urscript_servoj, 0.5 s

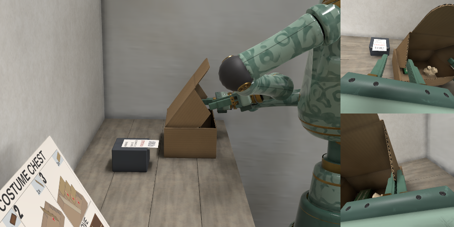R joints 0 12 -14 95 -16 -1 27, 528 -176 915, 97 26 -6, 26 -97 0, 2. L joints 66 23 -117 125 36 -140 -18, 409 82 975, 94 4 -34, 2 -100 -5, 50. Torso joints 398. Base. Camera 117 1568 1345, 27 -93 -26, -96 -29 0
servoj([-0.0079, 0.2074, -0.2518, 1.6582, -0.2878, -0.0148, 0.4738]) # right
rq_move(250) # right
servoj([1.1526, 0.3952, -2.0357, 2.1761, 0.6327, -2.4509, -0.3060]) # left
rq_move(140) # left
set_torso([0.398])
set_base([0.000, 0.000, 0.0000])

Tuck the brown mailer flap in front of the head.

servoj([-0.0070, 0.2119, -0.2558, 1.6608, -0.2840, -0.0233, 0.4774]) # right
rq_move(255) # right
servoj([1.1991, 0.6099, -1.7695, 2.4335, 0.6603, -2.3732, -0.0758]) # left
rq_move(82) # left
set_base([0.000, 0.000, 0.0002])
